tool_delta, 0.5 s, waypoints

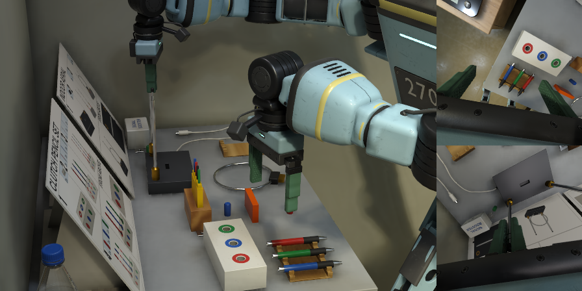R -159 581 1643, 1 100 0, -7 0 -100, 8. L 94 584 1118, 0 100 0, -45 0 89, 110. Base. Camera 795, 0 41 91, 100 0 0

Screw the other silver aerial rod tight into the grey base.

R500500500501499633499 L500500500 B500500500
